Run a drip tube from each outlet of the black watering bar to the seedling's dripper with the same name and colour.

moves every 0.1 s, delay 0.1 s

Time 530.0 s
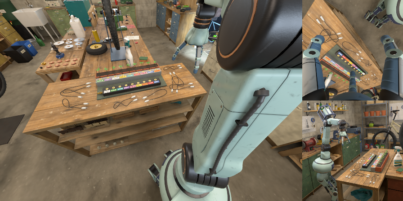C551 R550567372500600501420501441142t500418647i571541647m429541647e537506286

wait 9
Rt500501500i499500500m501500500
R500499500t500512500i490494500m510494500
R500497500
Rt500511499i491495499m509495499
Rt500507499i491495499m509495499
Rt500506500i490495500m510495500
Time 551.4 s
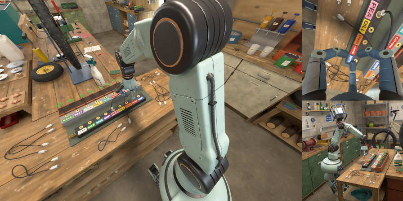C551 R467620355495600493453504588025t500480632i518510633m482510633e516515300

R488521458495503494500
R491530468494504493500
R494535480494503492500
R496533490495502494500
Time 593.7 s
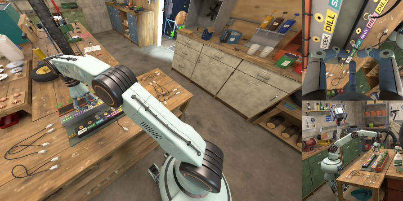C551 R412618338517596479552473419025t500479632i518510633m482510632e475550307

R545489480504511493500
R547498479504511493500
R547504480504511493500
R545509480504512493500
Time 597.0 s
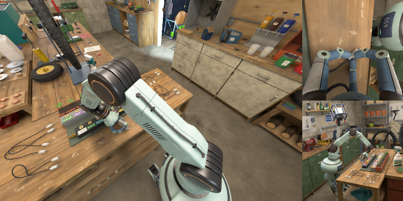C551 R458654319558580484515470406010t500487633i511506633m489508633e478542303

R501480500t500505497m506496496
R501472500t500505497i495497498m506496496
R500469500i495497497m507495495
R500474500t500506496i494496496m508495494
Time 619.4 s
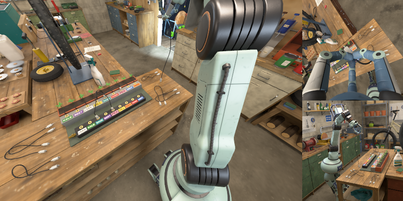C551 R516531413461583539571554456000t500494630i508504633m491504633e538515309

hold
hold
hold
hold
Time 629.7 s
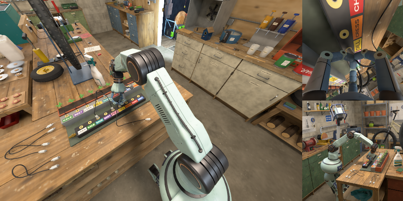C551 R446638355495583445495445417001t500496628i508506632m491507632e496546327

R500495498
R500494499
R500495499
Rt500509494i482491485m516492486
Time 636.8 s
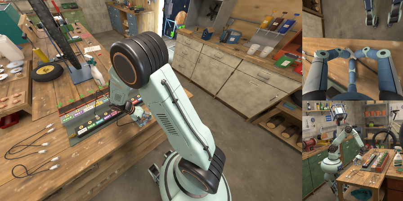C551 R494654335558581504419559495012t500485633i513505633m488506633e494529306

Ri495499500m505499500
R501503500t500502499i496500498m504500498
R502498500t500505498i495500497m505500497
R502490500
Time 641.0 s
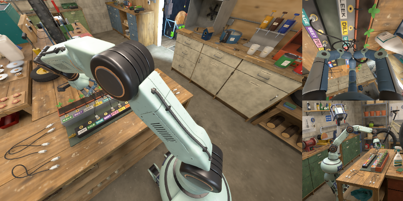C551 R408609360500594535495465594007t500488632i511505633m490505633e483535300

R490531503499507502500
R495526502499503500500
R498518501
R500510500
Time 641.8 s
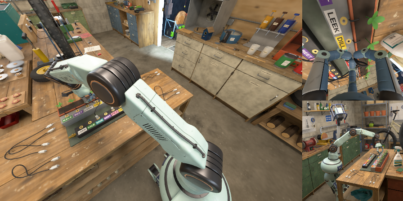C551 R404623362502594533505467594007t500488632i511505633m490505633e478542302

R500498500
R501495500
R501491499
R501488499
R501489499
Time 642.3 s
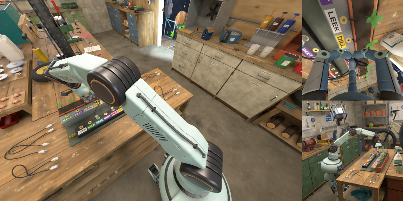C551 R405620361502594533505467594007t500488632i511505633m490505633e479540302

R501493499
hold
R500499500
hold
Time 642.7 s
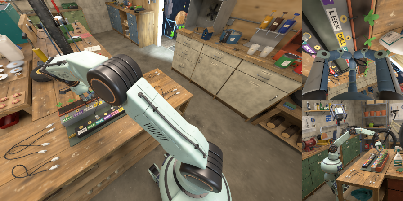C551 R405618361502594533505467594007t500488632i511505633m490505633e479539301

hold
R498499502
R495498504
R491498508
R489497510
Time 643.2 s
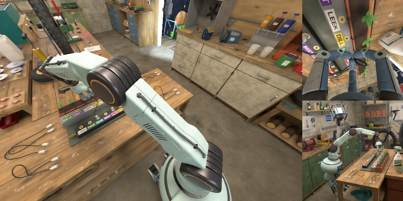C551 R403617363502594533505467594007t500488632i511505633m490505633e477542302

R490498509
R493498506
hold
hold
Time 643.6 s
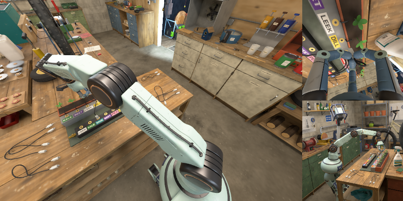C551 R400616366502594533505467594007t500488632i511505633m490505633e475547304

R500500500
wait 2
R501503500
R502506499
R503511497500500501500
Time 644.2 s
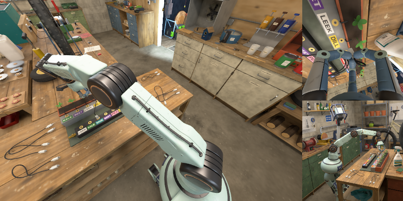C551 R400617366502594533505467594007t500488632i511505633m490505633e475547304

R504516496
R505518496499500501500
R505517496
R504513497
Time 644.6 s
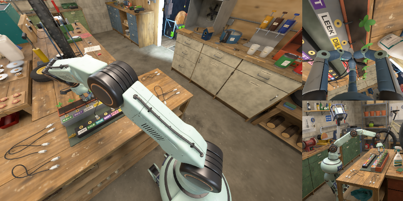C551 R401623364501594533505467594007t500488632i511505633m490505633e476545304

R503509498
R501504499
hold
hold
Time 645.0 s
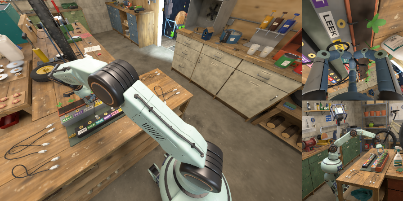C551 R403627363500595533505467594007t500488632i511505633m490505633e477544303

R500502499
R501504499
R501506499
R501508500
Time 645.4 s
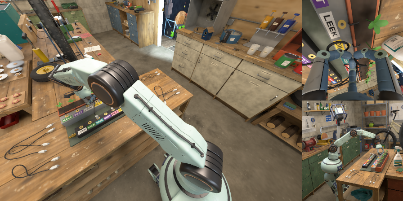C551 R403628363500595533505467594007t500488632i511505633m490505633e476544303

R501507500
R501505500
hold
hold
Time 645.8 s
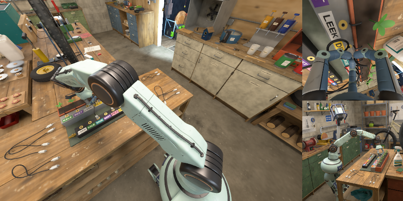C551 R403631363500595533505468594007t500488632i511505633m490505633e476545304

hold
R500502499
R500503499
R500505500
R500505500
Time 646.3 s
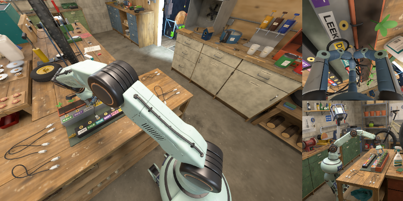C551 R403632363500595533505468594007t500488632i511505633m490505633e476545304

R500504500
hold
hold
R500502500
R500501501
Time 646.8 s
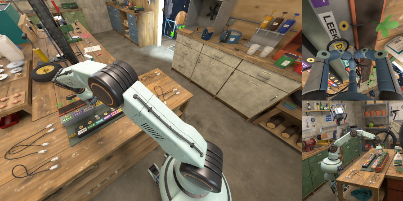C551 R403632363500595533505467594007t500489632i511505633m490505633e476545304

R500501501499500500500
R500501502498500501500
R500503502
R500505501
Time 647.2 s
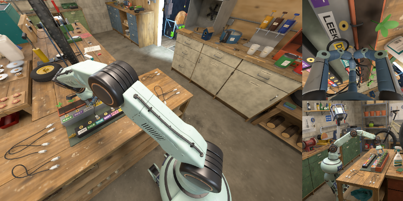C551 R403632363500595531506469595007t500489632i511505633m490505633e476545304

R500506500
hold
R500505501
hold
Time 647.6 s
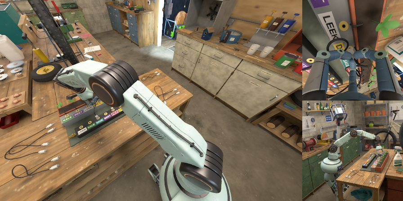C551 R403633363499595531506469595007t500489631i511505634m490506633e476545304

hold
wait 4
R500502501
R500501501
R501500501502500501500
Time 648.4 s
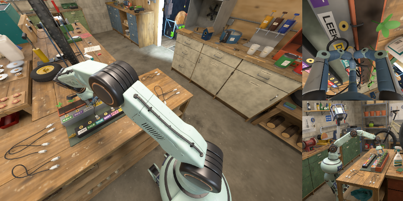C551 R403633363499595531506469595007t500489631i511505634m490506634e476545304

R502500501503500502500
R501502501
R500505501
R500506501
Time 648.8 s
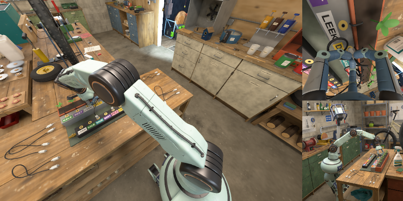C551 R403633363498594533506467594007t500489631i511505634m490506634e477544304

R500507501
hold
hold
R500509500501500499500
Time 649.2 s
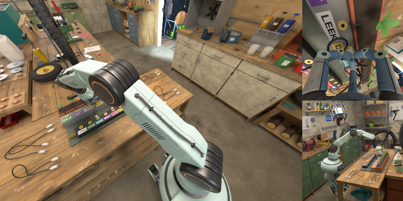C551 R403633363497594534506467594007t500489631i511506634m490506634e477544304

R500512500502500499500
R499516500503500498500
R499520500
R499523500501500499500
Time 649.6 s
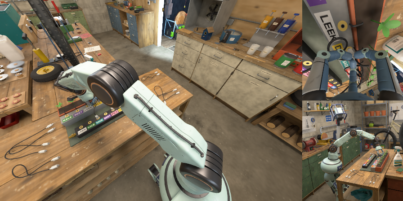C551 R403634364498593537506463593007t500490629i511507633m490508633e476544304

R499525500t500508496
R499522501
R499520502
R499512503
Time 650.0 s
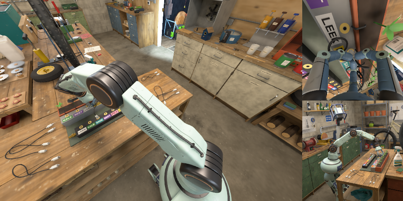C551 R402635363497592539506462592008t500491628i511508631m489509632e475545304

R499504503
R499500503
R499498503
hold
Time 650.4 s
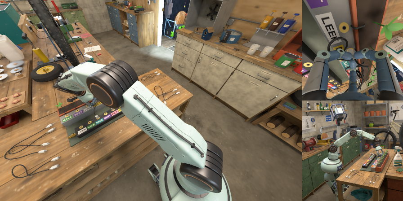C551 R403634363499593537506463593007t500489631i510506633m490507633e476544303

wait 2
Rt500509494i485492487m515491487
Rt500502498i494497493m506496493
R500501502t500494501i504503498m496502498
Rt500491502i507505499m492504499
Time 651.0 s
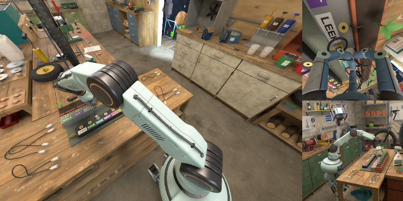C551 R403634363499593537506463593007t500488631i510505633m490506633e476544303

Rt500490502i509506500m491505500
Rt500494501i506504501m494503501
Rt500498500i502501500
hold
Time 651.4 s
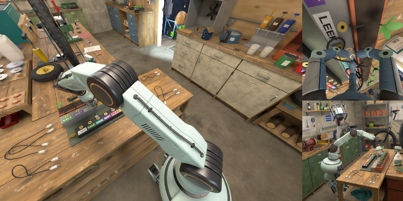C551 R403634363499593537506463593025t500479633i518510632m483510632e476544303

hold
R500499500
R500494498
R500486496
R499480488
R497476476
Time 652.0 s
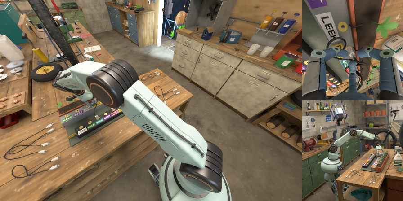C551 R403632362499593538506463593025t500479633i518510632m482510632e477543302

R496474467
R496473464
R497471467
R498466474
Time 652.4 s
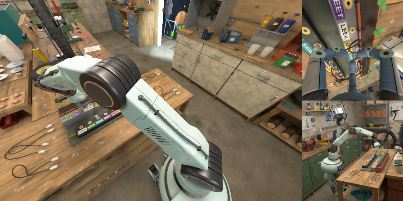C551 R401619348498593538506462592025t500479633i518510632m482510632e480534294

R498462481
R498460487
R499466492
R500476496
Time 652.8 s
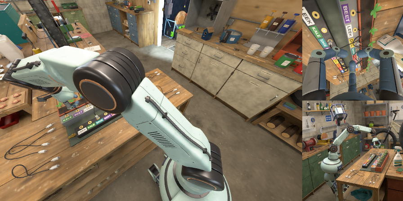C551 R400602340498593538506462592025t500479633i518510632m482510632e483530290

R500487498
hold
hold
hold
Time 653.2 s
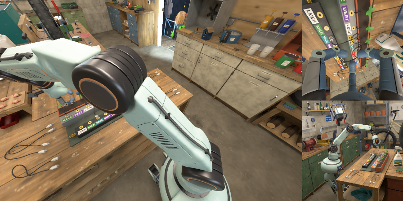C551 R400597340498593538506463593025t500479633i518510632m482510632e484529289

B500498500
R500500500 B500492500
B500483499
B499476499
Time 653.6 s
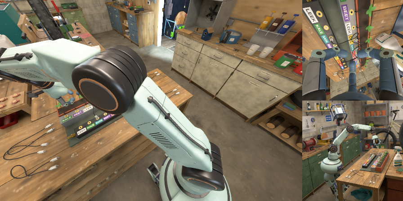C551 R401597340499593538506462592025t500479633i518510632m482510632e483529289

B499472499
B499470499
B499472499
B500478500
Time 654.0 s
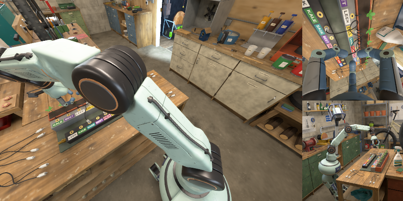C551 R400597339499593537506463593025t500479633i518510632m482510632e483529289

B500485500
B500493500
hold
hold
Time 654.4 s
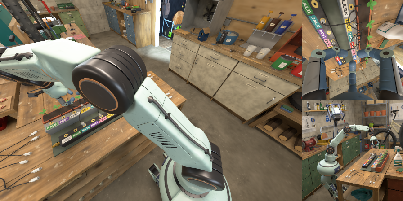C551 R400597339498593537506463593025t500479633i518510632m482510632e483529289

hold
hold
hold
R507500502500500499500
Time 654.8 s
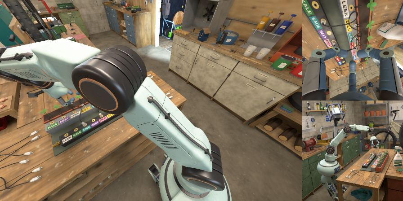C551 R400597340499593538506463593025t500479633i518510632m482510632e483529289

R515500504499499497500
R528500507497496494500
R539500511496492491500
R545499513494487489500
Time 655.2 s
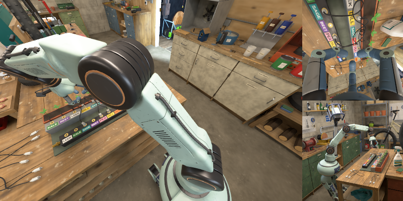C551 R409598342503594535499465594025t500479633i518510632m482510632e487526290

R547499513492482488500
R547500513490479488500
R547500513489479488500
R547500513489479489500
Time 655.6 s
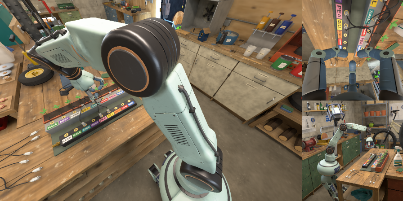C551 R430597347511596526468479592025t500479633i518510632m482510632e498520292

R547500513489480491500
R547500513489480493500
R547499513488481494500
R548499513488481495500
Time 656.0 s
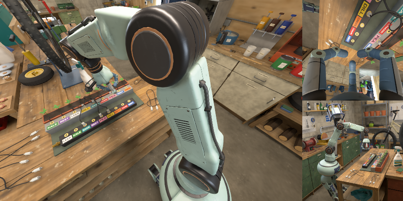C551 R451598353516598514440499580025t500479633i518510632m482510632e507516294

R547501513488481496500
R547501513488482498500
R547503513488482499500
R546506513487481501500
